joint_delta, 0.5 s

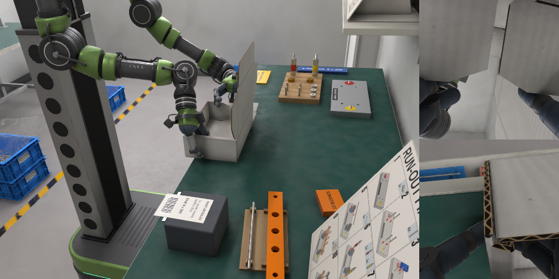R joints -17 -7 86 -43 -82 -60, 445 -196 822, 26 0 -97, -1 100 0, 4, tips 0 -4 142, 12 17 144, -12 17 144. L joints 7 -1 57 106 -51 142, 470 46 880, 12 -98 -16, 99 14 -8, 55, tips 0 36 146, 12 -37 147, -12 -34 146. Torso joints 776. Base. Camera 780 -1059 1417, -29 81 -51, 95 30 -7

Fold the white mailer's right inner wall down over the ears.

R502500501500503498496t500521488i500491497m500488495 L500505481518493472499t500500500i500502500m500500500 B500500500
